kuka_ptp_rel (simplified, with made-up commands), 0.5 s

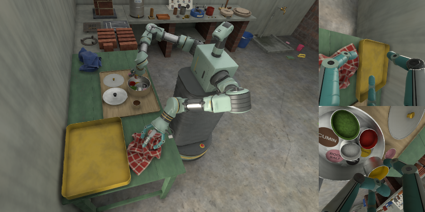R joints 103 32 -115 104 -132 116 -59, 490 -262 122, 0 -44 -90, -1 -90 44, 56, tips 0 29 102, 35 19 147, -34 19 147. L joints -38 134 24 113 76 -62 -48, 583 420 256, 64 34 -69, 48 53 70, 80, tips 0 48 147, 42 -24 147, -42 -24 147. Torso joints 303. Base. Camera 717 820 1038, -25 -60 -76, -95 28 9

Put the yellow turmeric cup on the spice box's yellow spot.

R: PTP_REL {A1 -5.87, A2 -0.47, A3 -0.91, A4 -1.72, A5 -2.78, A6 -4.24, A7 3.36}
R: GRIP(41.2)
L: GRIP(80.9)
